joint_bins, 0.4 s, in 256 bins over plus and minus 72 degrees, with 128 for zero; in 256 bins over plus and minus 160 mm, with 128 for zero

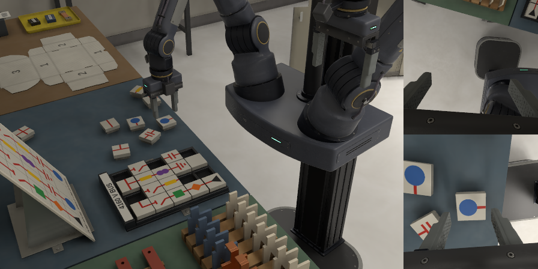R joints -16 23 -24 124 -20 34 104, 361 -240 61, 0 0 -100, -100 6 0, 57. L joints -16 -14 -8 91 -23 105 3, 282 321 395, 0 0 -100, 0 -100 0, 110. Torso joints 586. Base. Camera 1010 849 850, -48 -66 -57, -80 60 -4

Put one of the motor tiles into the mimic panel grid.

128 129 127 128 129 127 130 132 128 128 128 128 128 128 128 255 128 128 128 128
